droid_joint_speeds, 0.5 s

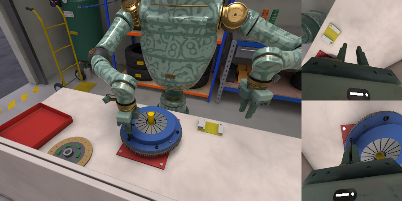R joints 64 15 -69 76 97 -115 -7, 506 -75 132, 1 0 -100, -98 -17 0, 6. L joints 29 70 -29 128 116 -123 27, 339 349 210, 0 1 -100, 87 49 0, 30. Torso joints 402. Base. Camera 925 170 642, -75 -27 -60, -33 94 -1

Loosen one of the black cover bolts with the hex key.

[0.06, 0.01, 0.00, 0.07, 0.13, -0.11, -0.33, 1.00, 0.00, 0.00, 0.00, 0.00, 0.00, 0.00, 0.00, 0.73, 0.000, 0.000, 0.000, 0.000]
